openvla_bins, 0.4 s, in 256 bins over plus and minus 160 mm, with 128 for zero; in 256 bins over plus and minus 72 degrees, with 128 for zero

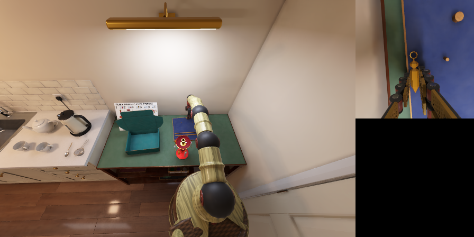R 127 -16 1354, 0 62 78, 7 78 -62, 16. Base. Camera 1080, 0 -62 -78

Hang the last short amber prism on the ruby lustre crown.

128 125 124 128 128 128 0 128 128 128
